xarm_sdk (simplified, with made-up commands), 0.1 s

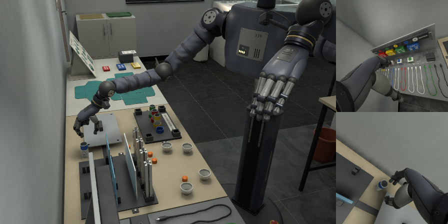R 653 -446 915, -1 1 -100, 88 -47 -1, 43, tips 15 18 124, 24 76 125, 6 76 125, -10 40 66, -21 39 60. L 599 329 1325, 0 0 -100, -100 0 0, 96, tips 15 12 123, 21 -106 124, 4 -106 125, -13 -107 122, -28 -104 102. Base. Camera 1203 595 1638, -63 -62 -48, -70 71 1
right.set_servo_cartesian([652.7, -446.4, 914.6, -179.4, 0.0, 62.0])
right.set_gripper_position(384)
right.move_thumb(15.3, 17.8, 124.0)
right.move_index(23.6, 76.4, 125.3)
right.move_middle(6.4, 76.1, 124.9)
right.move_ring(-9.5, 40.1, 65.7)
right.move_little(-21.4, 39.3, 59.5)
left.set_servo_cartesian([599.4, 329.5, 1324.7, 180.0, 0.1, -89.9])
left.set_gripper_position(850)
left.move_thumb(15.1, 12.0, 123.1)
left.move_index(21.1, -105.7, 124.2)
left.move_middle(4.0, -106.2, 125.3)
left.move_ring(-12.5, -106.9, 121.5)
left.move_little(-28.1, -104.4, 102.2)
base.move(0.0, 0.0, 0.0)

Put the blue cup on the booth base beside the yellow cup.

right.set_servo_cartesian([679.5, -446.2, 901.7, -180.0, -0.1, 61.2])
right.set_gripper_position(386)
right.move_thumb(15.4, 17.6, 124.0)
right.move_index(23.6, 75.7, 125.3)
right.move_middle(6.3, 75.4, 124.8)
right.move_little(-21.3, 39.3, 59.6)
left.set_servo_cartesian([599.3, 329.7, 1324.6, 180.0, 0.0, -89.9])
base.move(-0.1, 0.0, 0.0)
